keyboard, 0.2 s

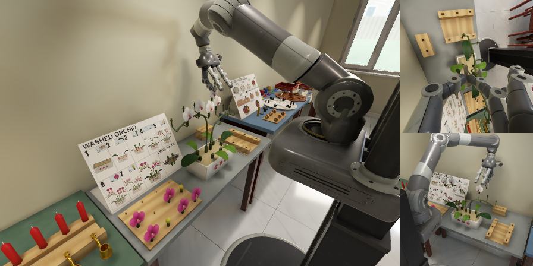R 76 269 993, 26 95 -19, 56 -31 -77, 0, tips 0 -11 175, 30 103 174, 0 10 178, -30 98 176. Base. Camera 642, 1 48 88, 100 -3 0

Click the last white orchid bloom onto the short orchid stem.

> d37 r8 k4 q7 l2
